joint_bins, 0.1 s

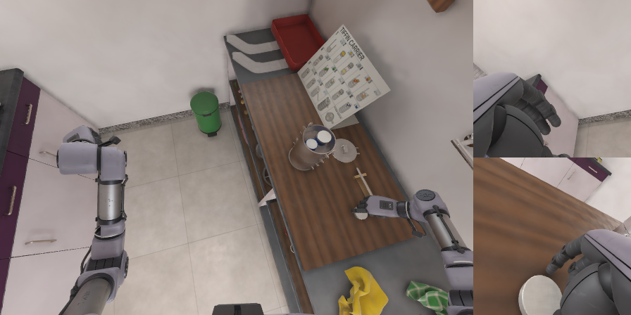R joints -13 56 68 103 -73 -107, 262 -559 29, 0 2 -100, 30 95 2, 45, tips 15 6 124, 24 87 126, 5 43 74, -11 40 66, -27 38 59. L joints 9 23 116 -13 -87 43, 500 460 295, 18 18 -97, -71 -66 -25, 32, tips 16 -23 125, 23 -71 125, 5 -70 125, -13 -71 122, -33 -72 109. Torso joints 569. Base. Camera 216 -2 856, 36 -1 -93, -3 -100 0

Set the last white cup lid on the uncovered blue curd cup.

128 128 128 128 128 128 105 128 131 128 127 126 128 128 128 128 128 128 128 128 128 128 128 128 128 128 128 128 87 128 128 128 128 128 128 128 128 128 128 128 128 128 128 128 128 128 128 128
